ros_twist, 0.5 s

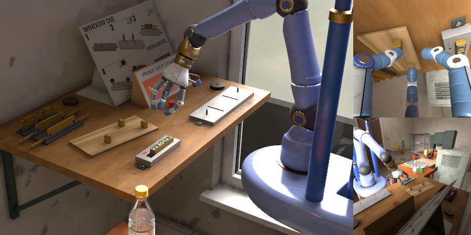R 475 197 84, 15 47 -87, -67 69 27, 33, tips 0 -24 146, 21 13 147, -21 12 147. Base. Camera -629 1480 911, 56 -69 -45, -77 -64 2

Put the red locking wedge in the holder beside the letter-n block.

twist: {linear: {x: 0.145, y: -0.228, z: -0.017}, angular: {x: 0.13, y: -0.09, z: -0.59}}
gripper: {position: 0.033}
thumb: {thumb_x: 0.000, thumb_y: 0.000, thumb_z: 0.000}
index: {index_x: 0.000, index_y: 0.000, index_z: 0.000}
middle: {middle_x: 0.000, middle_y: 0.000, middle_z: 0.000}
cmd_vel: {linear: {x: 0.000, y: 0.000}, angular: {z: 0.000}}
